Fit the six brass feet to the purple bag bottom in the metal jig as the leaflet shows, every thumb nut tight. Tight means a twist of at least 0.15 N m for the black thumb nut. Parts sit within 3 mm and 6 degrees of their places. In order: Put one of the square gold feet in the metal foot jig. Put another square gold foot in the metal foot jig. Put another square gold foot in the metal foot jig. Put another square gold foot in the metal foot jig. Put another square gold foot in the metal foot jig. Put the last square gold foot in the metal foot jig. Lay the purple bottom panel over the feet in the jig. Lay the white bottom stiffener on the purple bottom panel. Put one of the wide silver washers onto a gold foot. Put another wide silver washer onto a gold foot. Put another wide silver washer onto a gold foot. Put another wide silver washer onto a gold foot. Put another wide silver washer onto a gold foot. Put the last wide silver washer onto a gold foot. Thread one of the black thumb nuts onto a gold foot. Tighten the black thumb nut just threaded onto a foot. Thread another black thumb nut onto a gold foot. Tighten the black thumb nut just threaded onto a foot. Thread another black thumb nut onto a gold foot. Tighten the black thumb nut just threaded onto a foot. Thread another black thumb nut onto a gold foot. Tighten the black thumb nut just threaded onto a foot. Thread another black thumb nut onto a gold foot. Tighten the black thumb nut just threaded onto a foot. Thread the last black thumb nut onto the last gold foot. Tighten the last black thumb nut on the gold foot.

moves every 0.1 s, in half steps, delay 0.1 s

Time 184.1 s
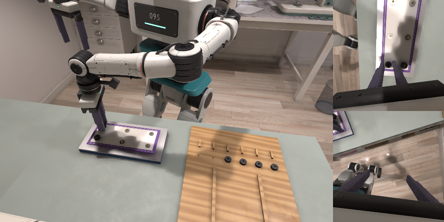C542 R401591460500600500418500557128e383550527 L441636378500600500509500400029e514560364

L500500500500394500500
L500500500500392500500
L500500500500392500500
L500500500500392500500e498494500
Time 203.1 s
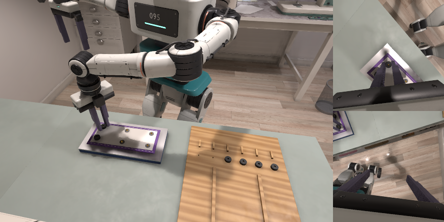C542 R401591460500600500418500557128e383550527 L441636378500600500574499568021e514560364

L498500502500536502500
L498500502500530502500
L498500502500522500500
L498500502500520500500
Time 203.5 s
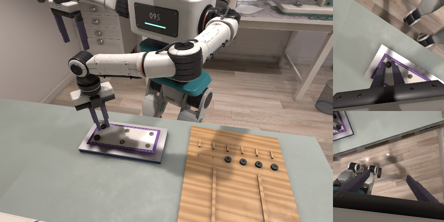C542 R401591460500600500418500557128e383550527 L441636378501600500588499548021e514560364

L498500502500520502500
L498500502500520502500
L498500502500524502500
L498500502500538500500
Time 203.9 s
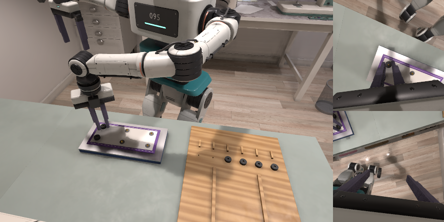C542 R401591460500600500418500557128e383550527 L441636378501600500594500534021e514560364

L498500502502550500500
L498500502502542502500
L498500502500528502500
L498500500500522500500
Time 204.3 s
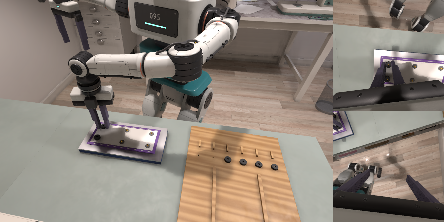C542 R401591460500600500418500557128e383550527 L441636378500600500600500502021e514560364

L498500500500520500500
L498500500500520502500
L498500498500522502500
L498500498500536500500
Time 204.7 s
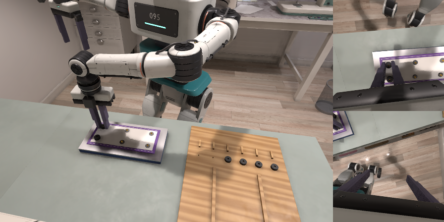C542 R401591460500600500418500557128e383550527 L441636378500600500599500488020e514560364

L498500498500550500500
L498500500500542500500
L500500500500492500500
L500500500500478500500
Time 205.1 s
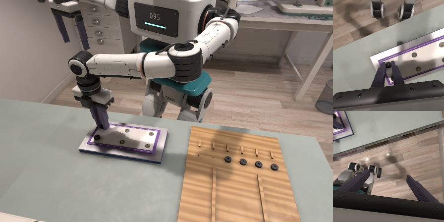C542 R401591460500600500418500557128e383550527 L441636378501600500593500462020e514560364

hold
hold
hold
L500500500500528500500
L500500500500558500500
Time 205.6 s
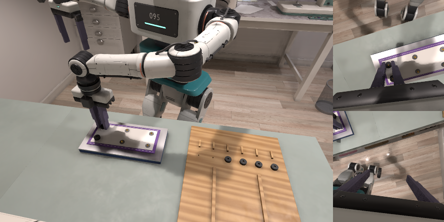C542 R401591460500600500418500557128e383550527 L441636378500600500592500462020e514560364

L500500500500568500500
L500500500500568500500
L500500500500570500500
L500500500500566500500
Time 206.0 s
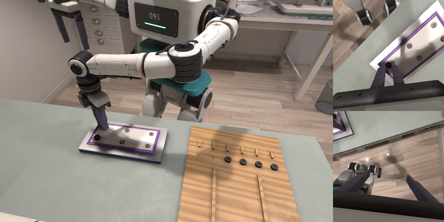C542 R401591460500600500418500557128e383550527 L441636378501600500562500421020e514561364

L500500500500542500500
hold
hold
L500500500500502500511
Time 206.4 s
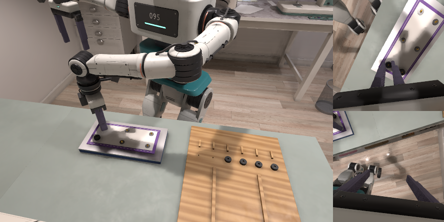C542 R401591460500600500418500557128e383550527 L441636378501600500547500412020e514561364

hold
hold
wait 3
L500498500
L500484500
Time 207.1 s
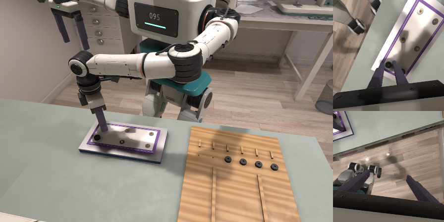C542 R401591460500600500418500557128e383550527 L441636378501600500547500412031e514561364

L506470499
L536466491500488500500
L565470482500476500500
L584480475502472500500
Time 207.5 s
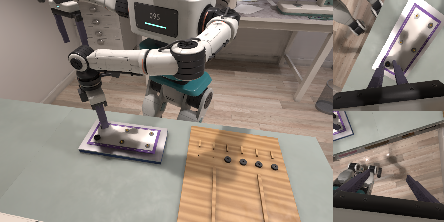C542 R401591460500600500418500557128e383550527 L446630377500600500552499415031e521557360

L594492474502470498500
L598498473500468498500
L598500473500466498500
L598500473500466498500
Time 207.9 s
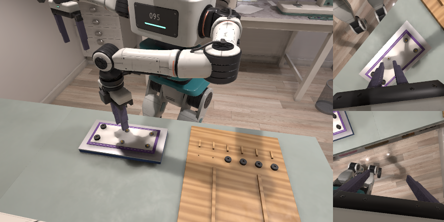C542 R401591460500600500418500557128e383550527 L467628371500600500571500429031e543556354

L600502473500468498500e604494494
L600502473502468498500e605492502
L598500473502468498500
L596500472500468498500
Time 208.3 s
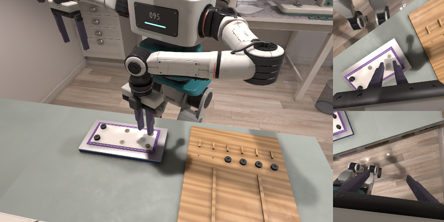C542 R401591460500600500418500557128e383551527 L489628364499600500586501449031e566555354

L598500473500468498500
L598500473500468498500
L598500473500468498500
L598500473500468498500
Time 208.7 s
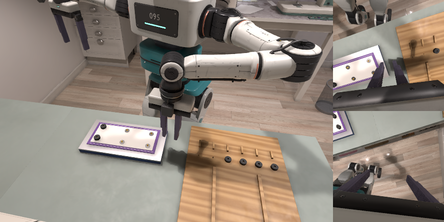C542 R401591460500600500418500557128e383550527 L508628359499600500595501470031e583556359

L598500473500468498500
L596500472500468498500
L596500472500468498500
L598502473500468498500
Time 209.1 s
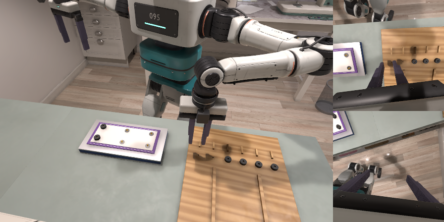C542 R401591460500600500418500557128e383550527 L532628352500600500600500497031e607559374

L596506474500470500500
L580516476498474500500
L561524482498478498500
L536528491500488498500
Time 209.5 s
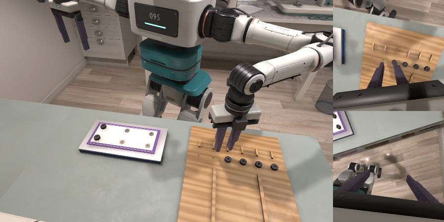C542 R401591460500600500418500557128e383550527 L552631346499600500598501519031e617560385

L512526498
L502516498
hold
hold
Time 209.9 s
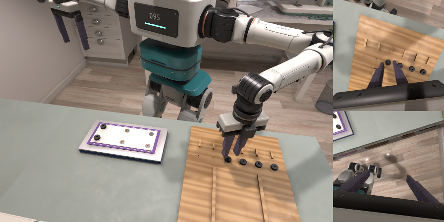C542 R401591460500600500418500557128e383550527 L555635346500600500597500522031e618560386

hold
L498508500
L496520497
L498526498
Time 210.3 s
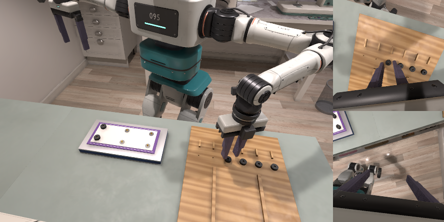C542 R401591460500600500418500557128e383550527 L555636345500600500597500522031e618560386

L500526500
L500520500
L500514500500502500469
hold
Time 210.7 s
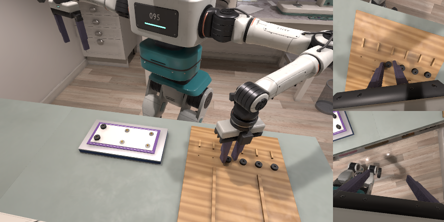C542 R401591460500600500418500557128e383550527 L555642345500600500598500522031e617561385

hold
hold
hold
hold
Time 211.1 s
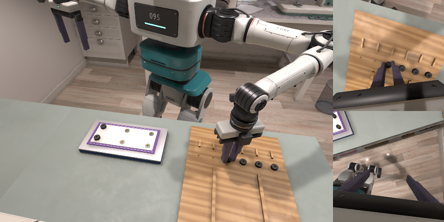C542 R401591460500600500418500557128e383550527 L555642345500600500598500521020e617561385

L500498500
L500484500500498500500
L496466499500490500500
L486450502500462500500
L469444504500432500500
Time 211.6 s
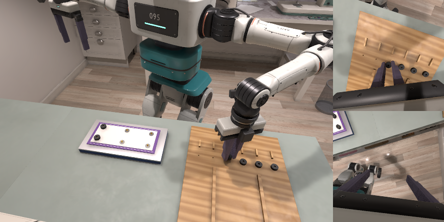C542 R401591460500600500418500557128e383550527 L553635345500600500594500535020e617560385

L446456509500414500500
L428474511500406498500
Re500502500 L418488511500404500500e447488443
L416498513500404502500e443486446
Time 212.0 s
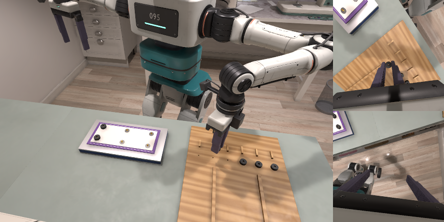C542 R401590459500600500418500557128e383551527 L538628348501600500550500587020e608559375

L416500513500404502500e442488450
L418502513500404500500
L416498513500404500500
L416500513500404502500
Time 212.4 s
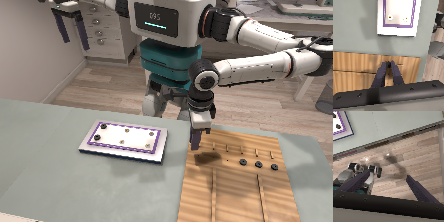C542 R401591460500600500418500557128e383551527 L520628351501600500479500598020e593557363

L418500513500404502500
L418500513500404502500e425490470
Re502496502 L416500513498404502500
L416498513498402500500e416492477
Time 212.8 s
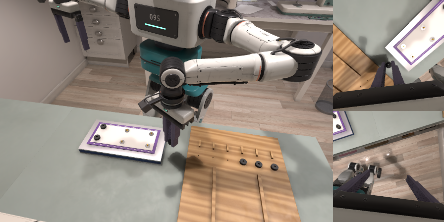C542 R401591460500600500418500557128e383551527 L501628354500600500418500558020e576555356

L416500513500402500500
L418502513500404502500
L416500513498404502500
L418500513498404500500
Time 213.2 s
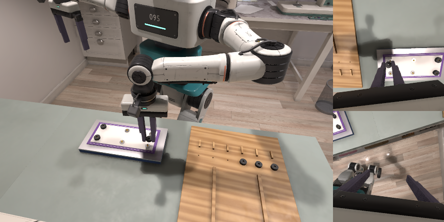C542 R401590460500600500418500557128e383551527 L482628357500600500401500487020e556555353

L418502513500406500500
L420506512500410502500
L434512509498424502500
L453516506498444502500
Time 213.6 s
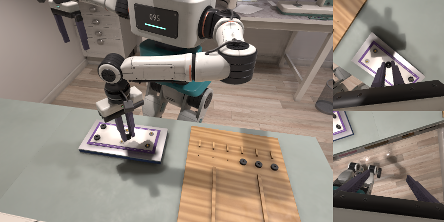C542 R401591460500600500418500557128e383551527 L467629360501600500426501433020e543555354

L473520503500470502500
L490520501
L498514502500498500500
L500504500
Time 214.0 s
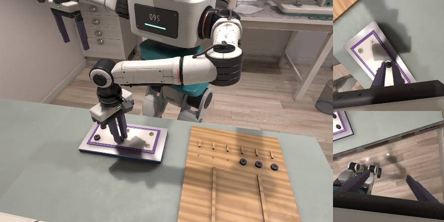C542 R401591459500600500418500557128e383551527 L461634360500600500441500419020e536558355

hold
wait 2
L500504500
L502508500
L502508500
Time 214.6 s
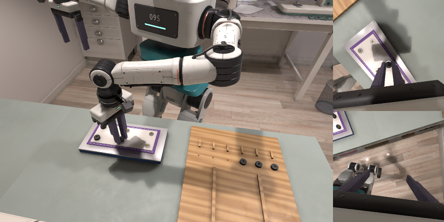C542 R401591460500600500418500557128e383551527 L462634360500600500441500419020e536558355

L500508500
L500506500
hold
hold
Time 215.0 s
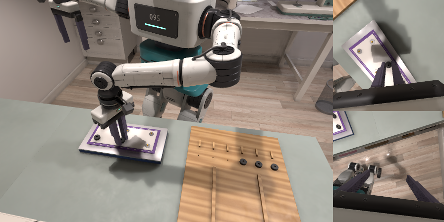C542 R401591460500600500418500557128e383551527 L462635360500600500441500420020e536558355

L500502500500546500500
L500502500500594500500
L500502500500608500500e500496500
L500502500502608500500
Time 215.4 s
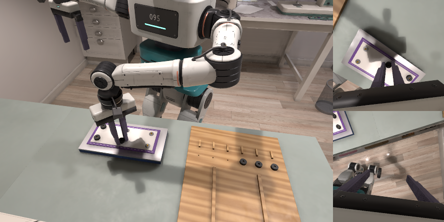C542 R401591460500600500418500557128e383551527 L462635360500600500411500454020e536559355

L500502500502608500500
L500502500500608500500
L500502500500608502500
L502502500500608500500
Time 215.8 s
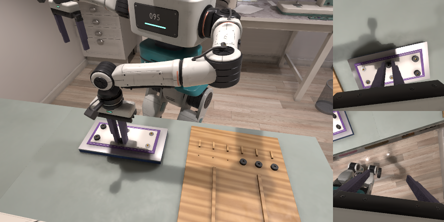C542 R401591460500600500418500557128e383550527 L462635360500600500410500544020e536559355

L502502500500610500500
L502502500500610500500
L500502500500608500500
L500502500500608498500e496496501
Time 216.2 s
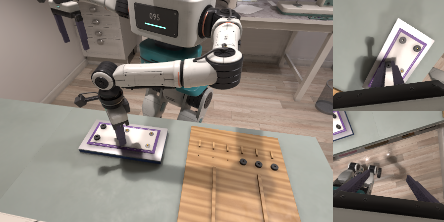C542 R401591460500600500418500557128e383550527 L462635360499600500473500596020e536560355

L502502500500608498500
L502502498500608500500
L502502498500610500500
L502502498500610500500
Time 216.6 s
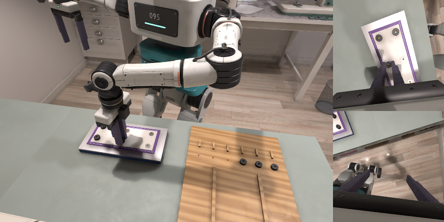C542 R401591460500600500418500557128e383550527 L462635360499600500544500590020e536559355

L500502498500608498500
L500502498500608498500
L500502498498608500500
L500502498498608502500
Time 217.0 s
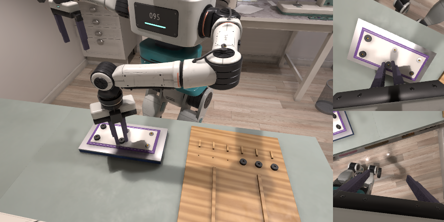C542 R401591460500600500418500557128e383550527 L462635360500600500596500527020e536560355

L500502498500608500500
L500502498500608500500e498496498
L500502498500610500500
L500502498498610500500
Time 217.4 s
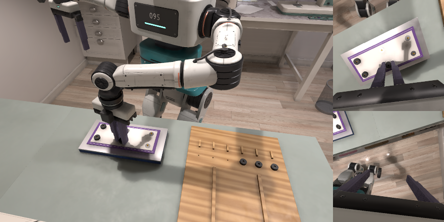C542 R401591460500600500418500557128e383550527 L462635360500600500585501447020e536560355

L500502498498608500500
L498502498500600500510
L498502498500562500509
hold
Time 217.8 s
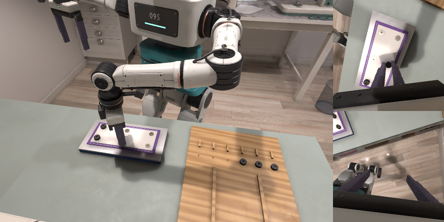C542 R401591460500600500418500557128e383550527 L462635360500600500522500402020e536560355

hold
L498502500500500500500
hold
L500498500500492500500
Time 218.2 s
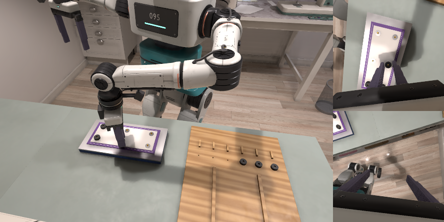C542 R401591460500600500418500557128e383550527 L462636360500600500520500402029e536560355

L500498500500454500500
L500498500500414500500
L500500500500396500500e500494498
L500500500498392500500
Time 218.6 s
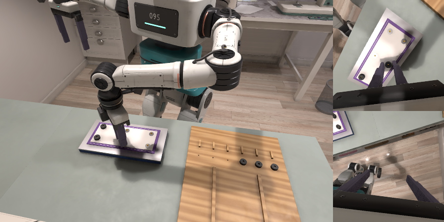C542 R401591460500600500418500557128e383550527 L462636360500600500561500420029e536560355

L500500500498392500500
L500502500500394500500
L500500500502394500500
L500500500500392500500
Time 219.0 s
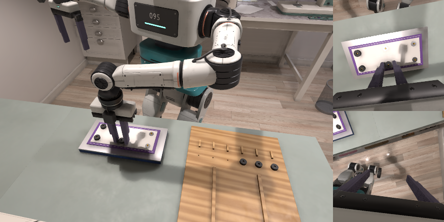C542 R401591460500600500418500557128e383550527 L462636360500600500600500491029e536560355

L500500500500392500500
L500500502500392500500
L500500500500392500500e500494498
L500500500500394500500
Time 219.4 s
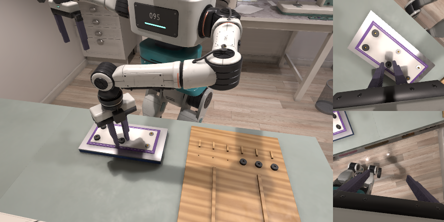C542 R401591460500600500418500557128e383550527 L462636360500600500574500568029e536560355

L500500500500394500500
L500500500500392500500
L500500500498392500500
L500500500498394500500
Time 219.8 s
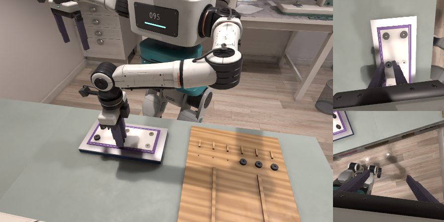C542 R401591460500600500418500557128e383550527 L462636360500600500490500599029e536559355

L500500500500394500500
L500500500500392500500e500494500
L500500500500392500500
L500500500500394500500
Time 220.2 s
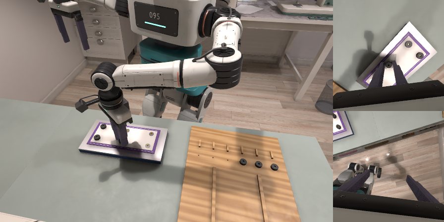C542 R401590459500600500418500557128e383550528 L462635360500600500427500568029e536559355

L500502500500394500500
L500500500500392500500
Re500502500 L500500500500392500500e500494500
L500500500500394500500
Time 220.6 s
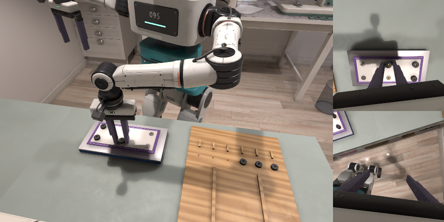C542 R401591460500600500418500557128e383550528 L462636360500600500402500482029e536559355

L500500500500394500500
L500498500500400500471
L500500500500438498500
L500500500500478498500
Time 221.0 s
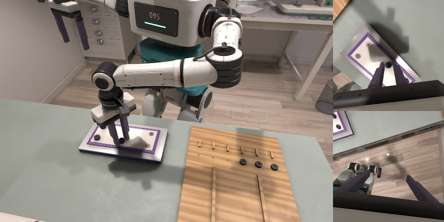C542 R401591460500600500418500557128e383550528 L462636360500600500434500424021e536559355

hold
hold
hold
hold
L500500500500548500500
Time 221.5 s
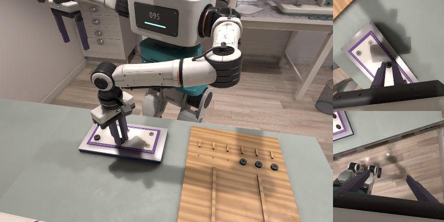C542 R401591460500600500418500557128e383550528 L462636360500600500436500423020e536558355

L500500500500594500500
L500500500500608500500
L500500500500608500500
L500500500500608500500
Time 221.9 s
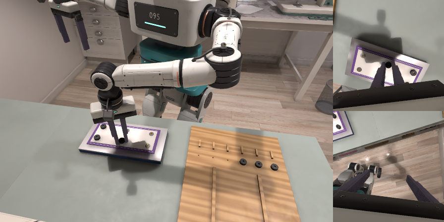C542 R401591460500600500418500557128e383550528 L462636360500600500400500490020e536559355

L500500500500608500500
Re500502500 L500500500502608500500e502496500
L500500500502608500500
L502500500500610500500
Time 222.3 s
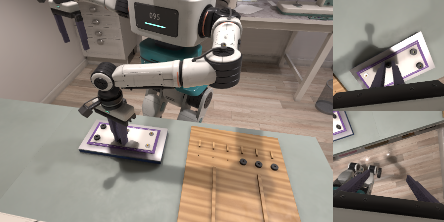C542 R401591460500600500418500557128e383550528 L462636360500600500426500567020e536559355

L502500500500610500500
L502500500500608500500
L502500500500608500500
L502500498500608500500
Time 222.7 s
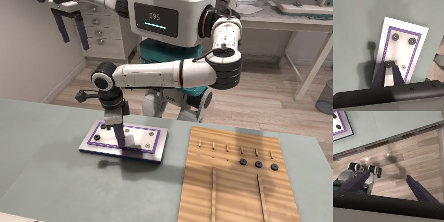C542 R401591460500600500418500557128e383550528 L462636360500600500490500599020e536559355

L502500498500608500500
L500500498500608500500
L500500498500608498500e496496499
L500500498498608500500
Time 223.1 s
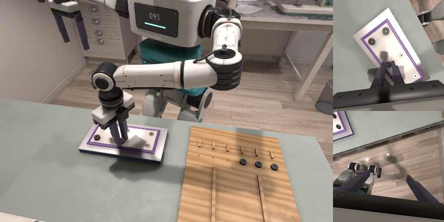C542 R401591460500600500418500557128e383550528 L462636360500600501574500567020e536560355

L500500498498610500500
L500500498500610500500
L500500498500608500500
L500500498500608500500
